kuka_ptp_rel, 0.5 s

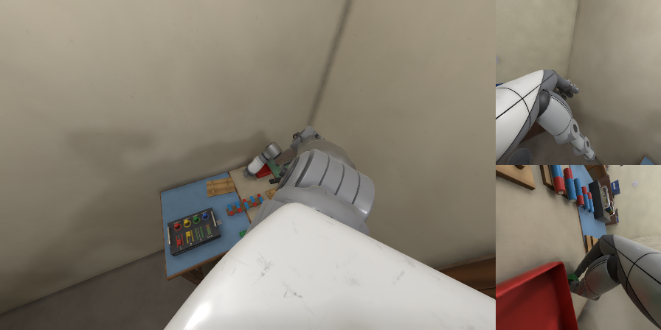R joints 15 65 -75 44 7 55 -6, 449 -622 17, 54 -4 -84, 8 100 0, 1, tips 16 37 134, 17 63 135, 7 47 80, -11 44 71. L joints -21 79 95 122 -75 98 -105, 281 416 756, 50 -55 -67, -80 -59 -11, 104, tips 9 10 133, 25 -112 135, 7 -113 135, -11 -113 131. Torso joints 906. Base. Head -58 47. Camera 95 -67 822, 36 -57 -74, -84 -54 0

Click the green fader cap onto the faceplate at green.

R: PTP_REL {A1 -0.20, A2 1.03, A3 0.42, A4 1.76, A5 -0.23, A6 -0.75, A7 0.23}
R: GRIP(0.0)
R: SET_thumb({thumb_x 1.3, thumb_y 11.6, thumb_z -4.4})
R: SET_index({index_x 2.5, index_y -11.4, index_z -5.5})
R: SET_middle({middle_x 0.1, middle_y 0.2, middle_z -4.3})
R: SET_ring({ring_x 0.0, ring_y 0.0, ring_z -3.8})
